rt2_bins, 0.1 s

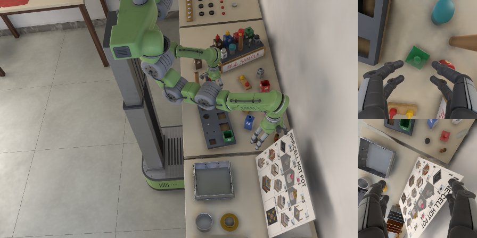R 537 -463 332, 0 0 -100, 90 44 0, 126, tips 18 -74 147, 18 74 147, -18 74 147, -18 -74 147. L 334 96 53, 0 -1 -100, -45 89 -1, 58, tips 18 37 146, 18 -37 146, -18 -37 146, -18 37 146. Base. Camera 268 -1223 1612, -8 57 -82, 99 -2 -11

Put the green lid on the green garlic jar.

0 128 128 128 128 128 128 0 128 128 128 128 128 128 128 128 128 128 128 128 128 128 128 128 128 128 138 128 128 128 128 128 128 128 128 128 128 128 128 128 128 128
